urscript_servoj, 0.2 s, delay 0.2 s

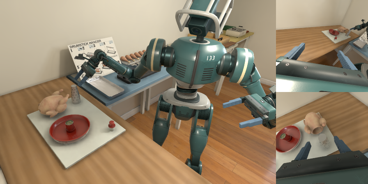R joints -33 24 84 122 -129 84 -3, 162 -660 159, 52 -50 -69, -69 -73 1, 78. L joints 11 39 14 134 -82 78 -26, 370 164 274, 35 -88 -33, -93 -37 -1, 110. Torso joints 435. Base. Camera 998 -54 693, -82 -22 -52, -28 96 4
servoj([-0.5755, 0.4204, 1.4691, 2.1285, -2.2474, 1.4713, -0.0480]) # right
rq_move(74) # right
servoj([0.1857, 0.6737, 0.2372, 2.3423, -1.4299, 1.3582, -0.4451]) # left
rq_move(0) # left
set_torso([0.435])
set_base([0.000, 0.000, 0.0000])

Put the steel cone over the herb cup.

servoj([-0.5548, 0.4110, 1.4089, 2.0850, -2.2891, 1.4129, -0.0647]) # right
set_base([0.000, 0.000, -0.0002])
